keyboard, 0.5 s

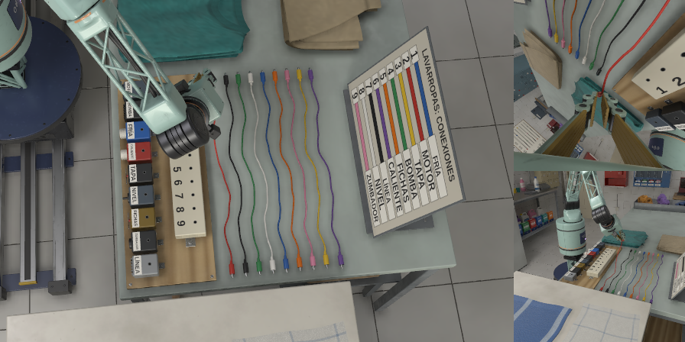R -72 1562 807, 9 68 72, -82 46 -33, 11. Base. Camera 1686, 4 94 34, 100 -4 0

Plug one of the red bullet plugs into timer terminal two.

> a13 r20 s19 k13 q8 l13 x11
